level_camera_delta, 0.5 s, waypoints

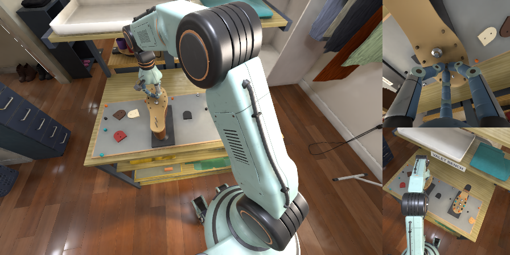R -169 468 487, 0 100 1, -64 -1 77, 8, tips 0 -12 147, 11 6 147, -11 6 147. Base. Camera 661, 0 84 54, 100 0 0

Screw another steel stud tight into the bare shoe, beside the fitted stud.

R500502500500599500492t500509495i488495493m512492492 B500500500
